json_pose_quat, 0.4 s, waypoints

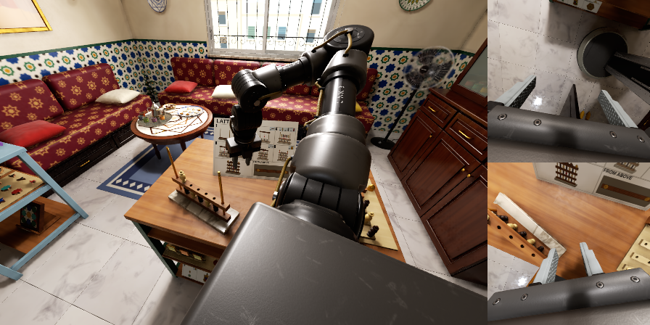R 336 -514 1017, 15 -11 -98, -64 -77 -1, 39. L 376 86 1078, 0 0 -100, -97 -22 0, 110. Base. Head -62 40. Camera 90 -77 1442, 36 -67 -64, -88 -47 0
{"right": {"position": [0.336, -0.514, 1.017], "rotation": [0.029, 0.936, -0.339, 0.090], "gripper": 0.039}, "left": {"position": [0.376, 0.086, 1.078], "rotation": [0.000, -0.782, 0.623, -0.001], "gripper": 0.110}, "base": [0.000, 0.000, 0.000], "head": [-1.077, 0.696]}

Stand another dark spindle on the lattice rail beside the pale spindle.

{"right": {"position": [0.244, -0.553, 0.983], "rotation": [0.029, 0.937, -0.340, 0.081]}, "left": {"position": [0.376, 0.087, 1.078]}, "head": [-1.076, 0.697]}
